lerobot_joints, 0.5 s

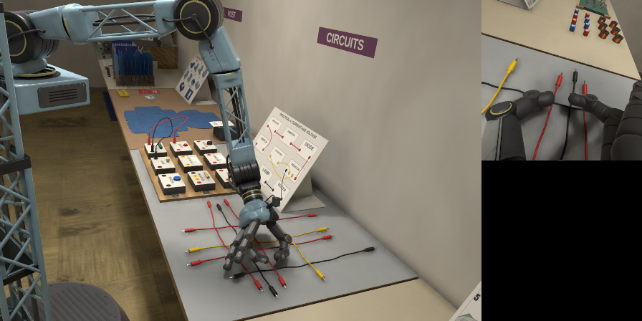R joints 56 74 2 92 71 -49 61, 338 -723 39, -34 -72 -61, -94 31 16, 22, tips 0 -24 158, 30 125 157, 0 21 160, -30 124 157. Torso joints 707. Base. Camera -431 -1201 712, 72 58 -39, 65 -75 8
{"j1.pos": 56.3, "j2.pos": 73.8, "j3.pos": 2.2, "j4.pos": 92.3, "j5.pos": 70.8, "j6.pos": -48.5, "j7.pos": 60.9, "grip.pos": 15, "thumb_x.pos": 0.0, "thumb_y.pos": -24.3, "thumb_z.pos": 157.8, "index_x.pos": 30.3, "index_y.pos": 124.6, "index_z.pos": 157.1, "middle_x.pos": 0.0, "middle_y.pos": 21.5, "middle_z.pos": 160.0, "ring_x.pos": -30.3, "ring_y.pos": 124.2, "ring_z.pos": 156.6, "t1.pos": 707.4, "forward.pos": 0.0, "left.pos": 0.0, "turn_left.pos": 0.0}

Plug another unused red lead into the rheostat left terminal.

{"j1.pos": 57.5, "j2.pos": 75.7, "j3.pos": 1.8, "j4.pos": 88.4, "j5.pos": 72.0, "j6.pos": -47.4, "j7.pos": 58.4, "grip.pos": 15, "thumb_x.pos": 0.0, "thumb_y.pos": -24.2, "thumb_z.pos": 157.9, "index_x.pos": 30.3, "index_y.pos": 125.0, "index_z.pos": 156.8, "middle_x.pos": 0.0, "middle_y.pos": 21.7, "middle_z.pos": 160.1, "ring_x.pos": -30.3, "ring_y.pos": 124.3, "ring_z.pos": 156.5, "t1.pos": 707.3, "forward.pos": 0.0, "left.pos": 0.0, "turn_left.pos": 0.0}
